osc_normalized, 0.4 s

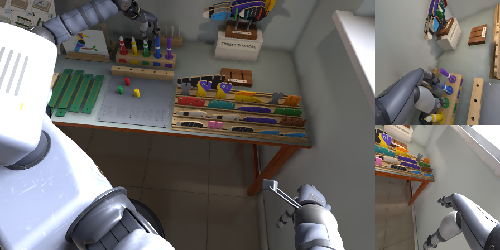R 436 -427 995, 0 0 -100, 100 0 0, 96, tips 15 -12 123, 21 106 124, 4 106 125, -13 107 122, -28 104 102. L 655 400 962, 0 1 -100, -100 4 0, 24, tips 15 -28 124, 24 -66 125, 6 -66 125, -10 -39 65, -21 -39 58. Base. Camera 79 -320 1649, 44 34 -83, 69 -72 6

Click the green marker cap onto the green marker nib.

[0.000, 0.000, 0.000, 0.000, 0.000, 0.000, -1.00, 0.000, 0.000, 0.000, 0.000, 0.000, 0.000, 0.000, 0.000, 0.000, 0.000, 0.000, 0.000, 0.000, 0.000, 0.000, -0.552, -0.087, -0.216, -0.007, -0.001, -0.091, 0.47, 0.000, 0.000, 0.000, 0.000, 0.000, 0.000, 0.000, 0.000, 0.000, 0.000, 0.000, 0.000, -0.006, -0.003, 0.007, 0.000, 0.000, 0.000]
